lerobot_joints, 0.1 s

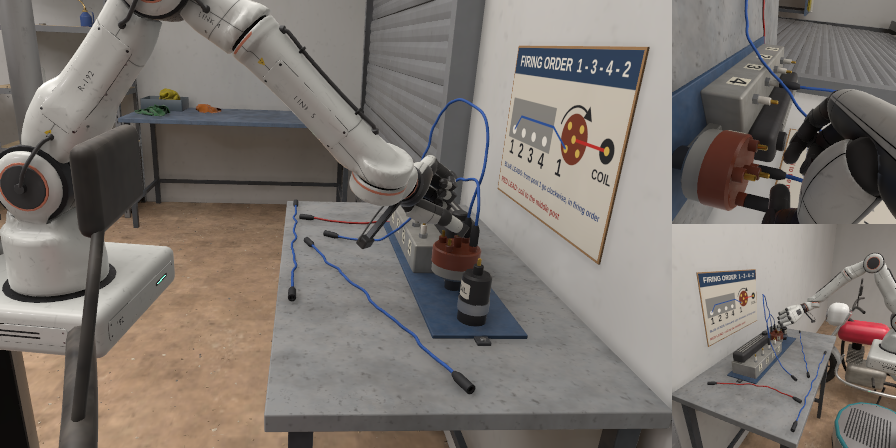R joints -3 29 105 -66 -61 0, 745 230 152, 81 29 -51, -29 95 9, 15, tips 24 41 154, 24 93 156, 9 62 105, -14 57 94, -31 56 84. Torso joints 521. Base. Camera 582 -747 474, -7 94 -33, 99 9 4
{"j1.pos": -3.1, "j2.pos": 28.9, "j3.pos": 105.2, "j4.pos": -66.3, "j5.pos": -60.9, "j6.pos": -0.2, "grip.pos": 11, "thumb_x.pos": 24.0, "thumb_y.pos": 40.9, "thumb_z.pos": 154.2, "index_x.pos": 24.2, "index_y.pos": 93.0, "index_z.pos": 156.4, "middle_x.pos": 8.9, "middle_y.pos": 62.2, "middle_z.pos": 104.8, "ring_x.pos": -13.8, "ring_y.pos": 56.8, "ring_z.pos": 93.8, "little_x.pos": -30.6, "little_y.pos": 56.1, "little_z.pos": 83.6, "t1.pos": 521.0, "forward.pos": 0.0, "left.pos": 0.0, "turn_left.pos": 0.0}

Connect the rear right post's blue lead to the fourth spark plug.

{"j1.pos": -5.5, "j2.pos": 25.0, "j3.pos": 108.4, "j4.pos": -70.2, "j5.pos": -60.4, "j6.pos": 12.6, "grip.pos": 11, "thumb_x.pos": 24.1, "thumb_y.pos": 41.0, "thumb_z.pos": 154.2, "index_x.pos": 24.0, "index_y.pos": 91.7, "index_z.pos": 156.4, "middle_x.pos": 8.8, "middle_y.pos": 62.3, "middle_z.pos": 105.1, "ring_x.pos": -13.9, "ring_y.pos": 56.7, "ring_z.pos": 93.8, "little_x.pos": -29.9, "little_y.pos": 55.4, "little_z.pos": 83.9, "t1.pos": 521.0, "forward.pos": 0.1, "left.pos": -0.1, "turn_left.pos": 0.0}
